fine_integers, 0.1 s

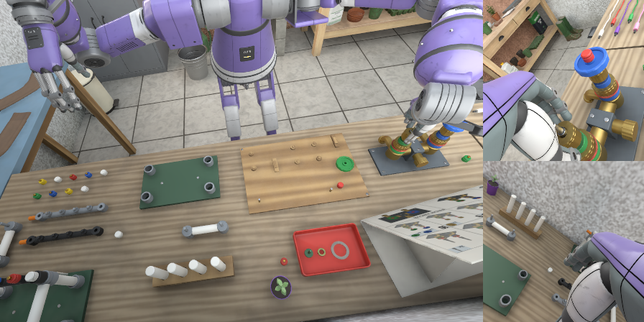R 295 -437 317, 0 0 -100, 100 0 0, 96, tips 15 -12 123, 21 106 124, 4 106 125, -13 107 122. L 459 387 129, 0 0 -100, 75 -67 0, 36, tips 15 -21 125, 24 -72 126, 6 -72 125, -10 -40 66. Base. Camera 792 -78 663, -53 -1 -85, 14 99 -9
29496,-43722,31687,-22183,-22194,-29,9600,1493,-1202,12307,2112,10564,12424,394,10633,12533,-1255,10668,12163,45852,38658,12919,-28641,-12814,-7,3624,1510,-2098,12489,2420,-7215,12560,597,-7230,12485,-976,-4040,6579,0,0,0

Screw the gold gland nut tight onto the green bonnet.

29513,-43727,31670,-22180,-22191,-31,9600,1492,-1200,12307,2113,10562,12425,393,10631,12533,-1256,10666,12164,45883,38677,12919,-28676,-12752,-8,2988,1510,-2598,12489,2370,-6765,12560,597,-6979,12585,-978,-4040,6589,1,18,1
